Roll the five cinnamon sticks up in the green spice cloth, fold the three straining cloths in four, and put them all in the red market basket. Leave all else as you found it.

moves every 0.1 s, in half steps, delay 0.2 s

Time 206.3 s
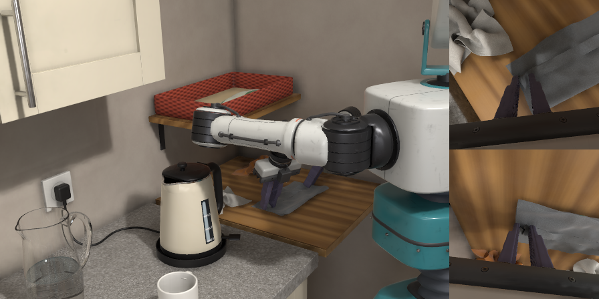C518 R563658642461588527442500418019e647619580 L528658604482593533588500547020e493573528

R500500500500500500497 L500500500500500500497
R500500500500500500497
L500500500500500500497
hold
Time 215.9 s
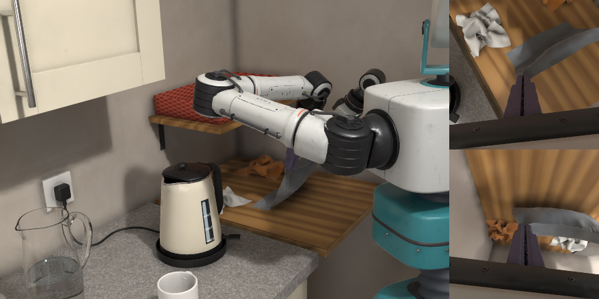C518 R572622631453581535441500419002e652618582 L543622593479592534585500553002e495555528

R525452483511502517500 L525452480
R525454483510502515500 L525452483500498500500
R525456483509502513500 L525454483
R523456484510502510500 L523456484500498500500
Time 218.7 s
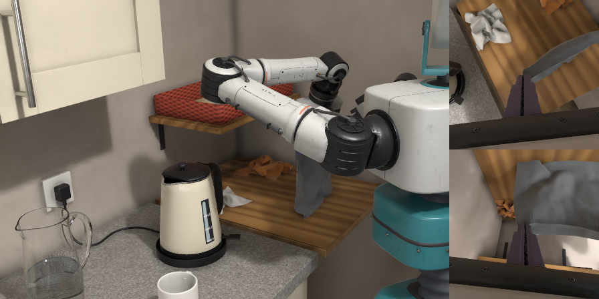C518 R577612627440563548437499422002e663628576 L549612589477591533582500557002e499548530

R469524521494500492500 L470524520
R469524521494500492500 L470524520
R469524521494500495500 L469524521501500502500
R470524520494500495500 L469524521
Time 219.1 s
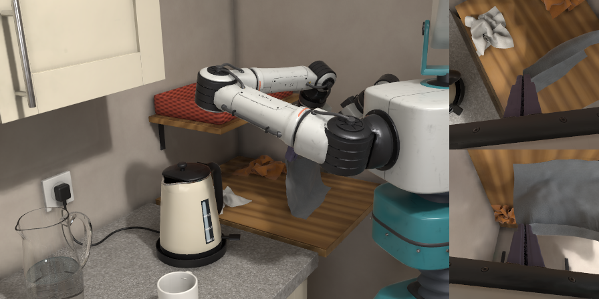C518 R570618632444570545437500422002e657624578 L542617593477591534582500557002e496552528

R469522521495500493500 L470522523
R470524523495500493500 L469522521503500501500
R469524521495500493500 L467524520504500502500
R469524521495500493500 L467524523e494508495
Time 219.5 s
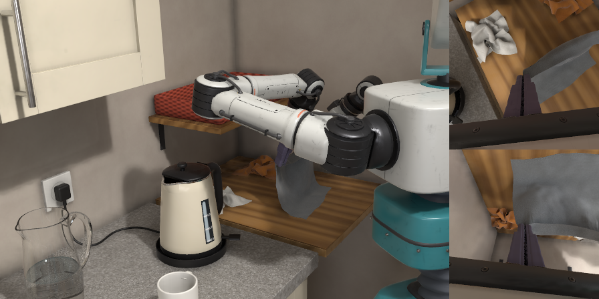C518 R563623637448574542437500422002e651620580 L536623598476591534582500557002e494555527

R467524523495500493500 L468522524
R468524524497502495500 L469522521503500501500
R467524523497502495500 L469524521504500502500
R469520519497500495500 L470522520
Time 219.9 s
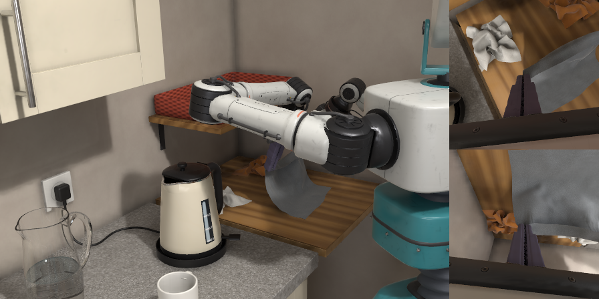C518 R556629642452579539437500422002e644615582 L528628603475590536582500557002e493558526

R482512512498500497500 L480512514
hold
hold
L502500499
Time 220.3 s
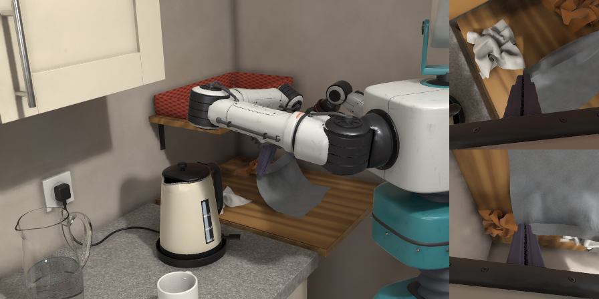C518 R551633646455581537437500423002e638610582 L523632607474589537582500557002e492561525

hold
R500502500 L502504499
R501510502497498499500 L508514497500502500500
R504520502495496496500 L515524494499504498500
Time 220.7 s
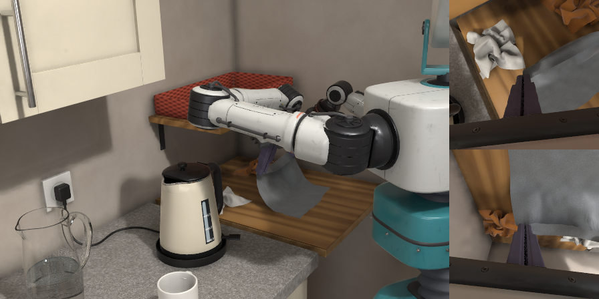C518 R551633646454581537437500423002e638610582 L523632607474589537582500557002e492561525

R504522502495494493500 L517528493499504498500
R508522497495496493500 L519526489499504498500
R518520490495498493500 L526522485497504499500
R529520485495500493500 L532520483497502499500
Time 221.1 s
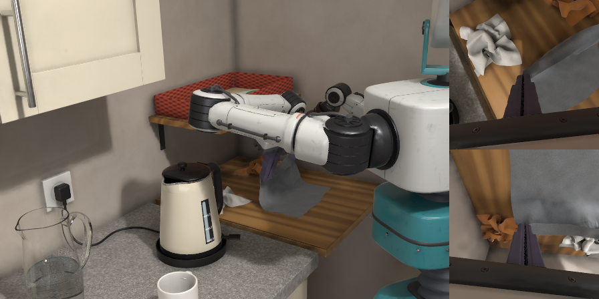C518 R552637646456583533439500421002e638609583 L526637605476590537583500555002e492563526

R536522482495500493500 L535520481497500499500
R539524478494500492500 L536524478
R537528477494500492500 L537530477498500497500e509506513
R539534478494500492500 L537534477498500497500
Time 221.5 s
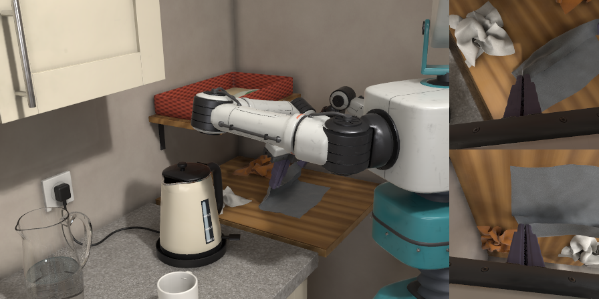C518 R558641642460587530440500420002e641612582 L534641601477590536584500554002e494565528

R539536478493500493500 L539534478496500498500
R537534480493500493500 L536534478
R528530484495500493500 L528528481
R521526485497500495500 L521524485499500498500
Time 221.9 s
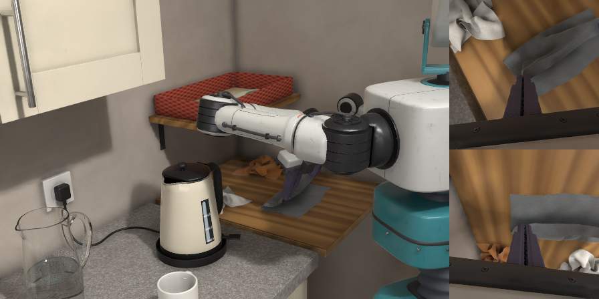C518 R567649638465590526439500420002e646617581 L542649596478592534584500554002e496567532

R518522488498500497500 L519524489
R517522489498500497500 L518522490
R516522491497500495500 L517520489
R512518492 L512516492499500498500
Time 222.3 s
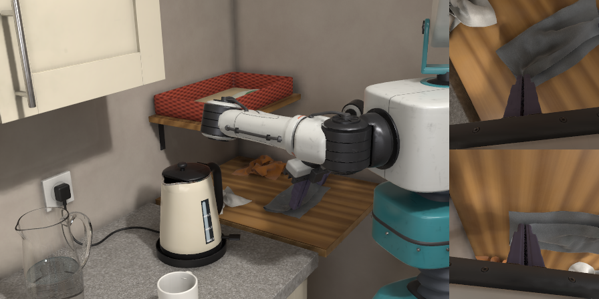C518 R572654634468592524439500420002e650621579 L547654593479592533584500554002e498571534

R507510495 L507508495
hold
hold
hold
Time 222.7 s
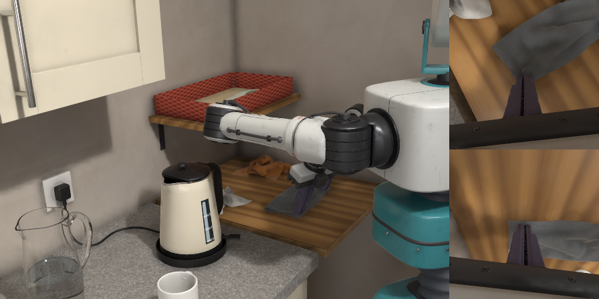C518 R574657633470593523439500420002e651622578 L549657591479592533584499554002e499573535

R505500497 L504502495
R510502493500500500520 L509504492500500500520
R509502496
R504500499500500500526 L503500498500500500524
R500496500 L502494499
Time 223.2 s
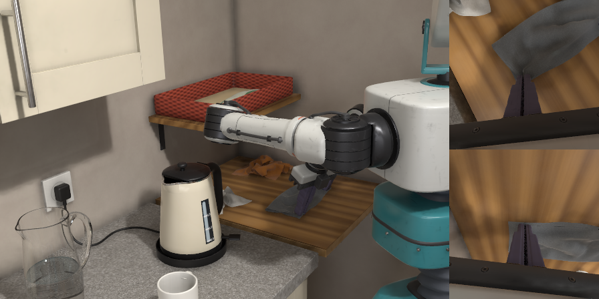C518 R575657632470593523439500420002e653623577 L550657590479592533584499554002e500573536

R500486500 L500484500501500502512
R501464502503500505500 L499474503503498505500
R501444504507500510500 L499466506506496505504e506478508
R503434508509500513500 L498462508509496506500
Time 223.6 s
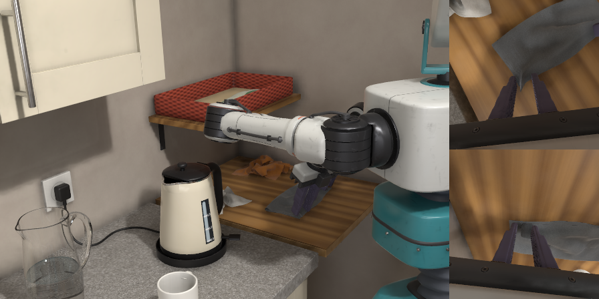C518 R575655632470592523439500420028e653623578 L550655590478592534584500554031e500573536

R503430508509500513503 L498462511510494508505
R500430507509500513500 L498470518513492508500
R498432508512500514500 L495480525515490511505
R497432509512502514500 L493486529516490513500
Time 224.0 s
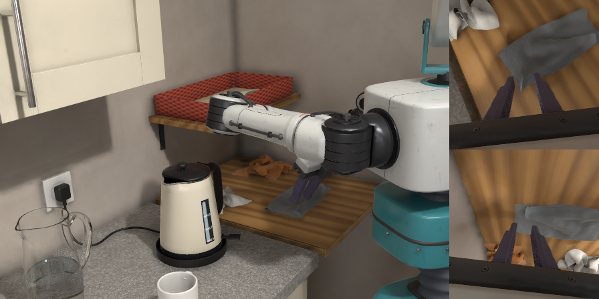C518 R576640634461587529439500420028e655622579 L550647592473588539582500558040e501569537

R495430511509502513500 L494486531517490515505
R495430511509502513500 L494488531517490515500
R494430509512502514500 L495492532516490513500
R495432511512500514500 L498498533515490514500
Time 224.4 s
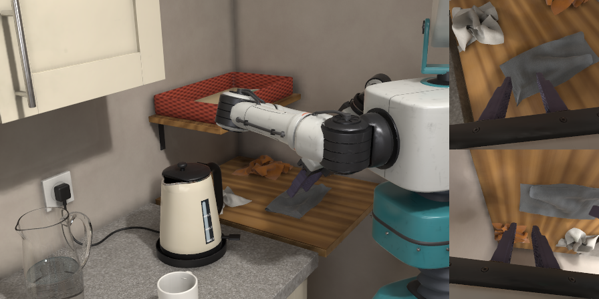C518 R575625636453580537439500421031e656620581 L549644599461579547577500564050e507568542

R494436509510500515500 L501504533516490516504e546510532
R495440511510502515500 L501508533516490516500e551510533
R496444508511502512500e498498504 L502508535513488515500e551518528
R495450506511502512500 L502510535513488515500e551524525
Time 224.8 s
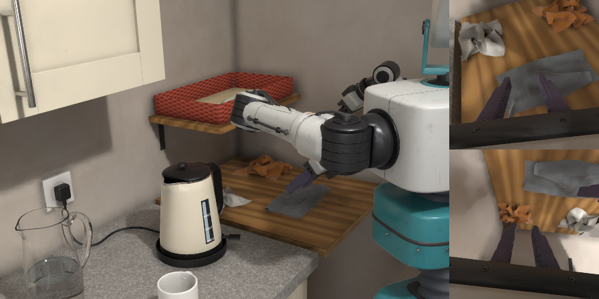C518 R574610638445571544438500422031e656618583 L548644606449568552571501570054e515570548

R496460505509502513500 L504514534513490515504e556514525
R498478504506500508500 L505514535516492516500e559516523
R499494503502500503500 L505514535516490516500
L505516535513490515500
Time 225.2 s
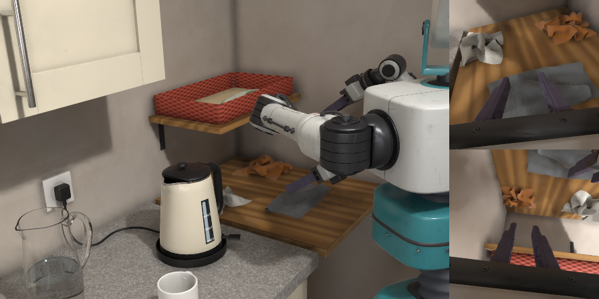C518 R573600639439562549437500422031e655617584 L549646614437556553565501576058e527574554

L505516533512490514500
L506508520508494509500
L502504506504500502503
hold
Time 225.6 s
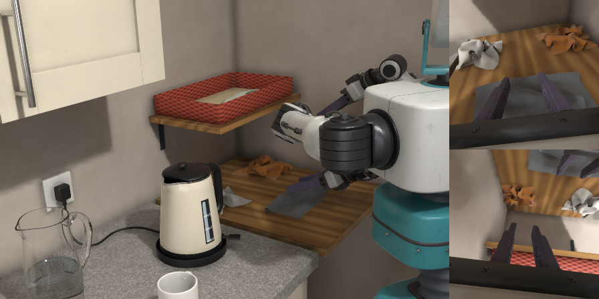C518 R573600640439562550437500423031e655617584 L550650621427543553559500581058e540581558

L500500500
hold
hold
hold
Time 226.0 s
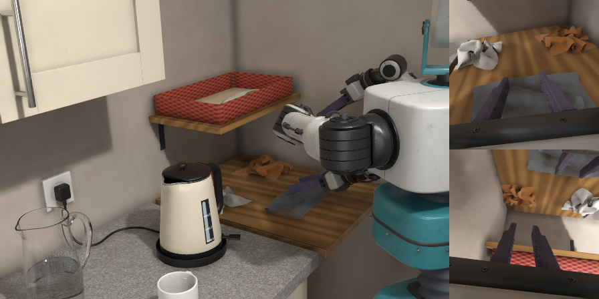C518 R573600639439562550437500422031e655617583 L550650621427542554559500581061e542582558

hold
L500514500
L502526499
L503528498
L502524499
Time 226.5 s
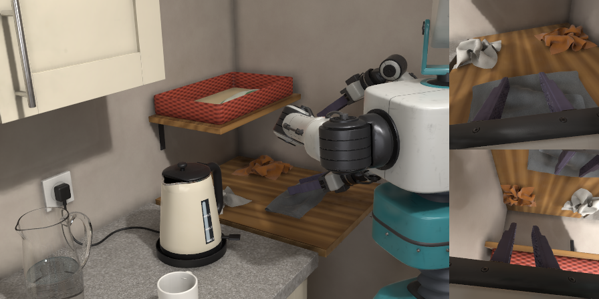C518 R573600639439562550437500422031e655617583 L550652621427542554559500581061e542583558

L502518499
L501512502500500500497
L500508500
L500506500
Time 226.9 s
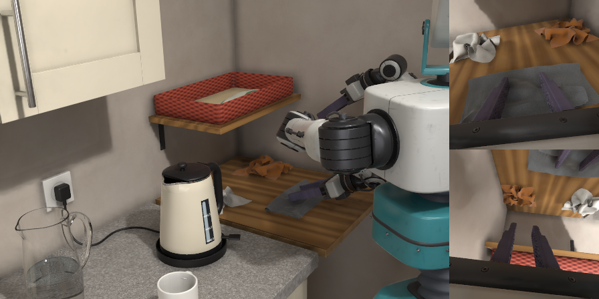C518 R573600639439562550437500422031e655617583 L551656621427542554559500581061e544586557

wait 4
L500504500499500498503
hold
hold
L500504500499500498497
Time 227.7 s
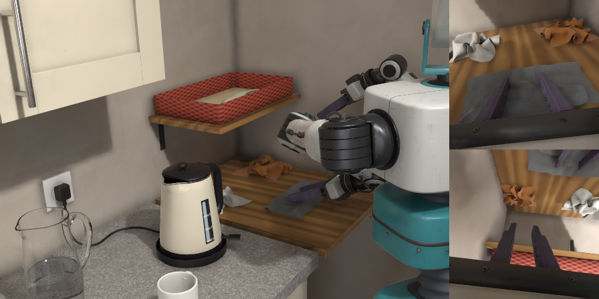C518 R573600639439562550437500422031e655617583 L551657621427542553559500581058e544587557

L500504500499500498497
hold
hold
L502504499500500500497
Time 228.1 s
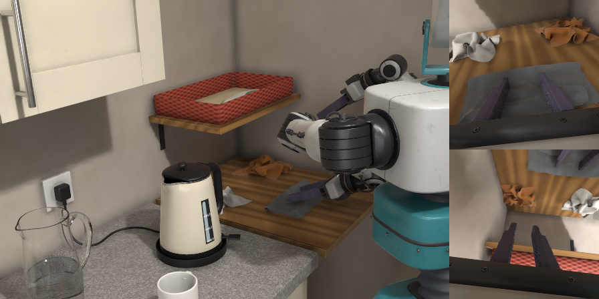C518 R573600639439562550437500422031e655618583 L551657621427542553559500581061e544587557

L501504497500500500497
hold
L500504500
L500504500499500498497
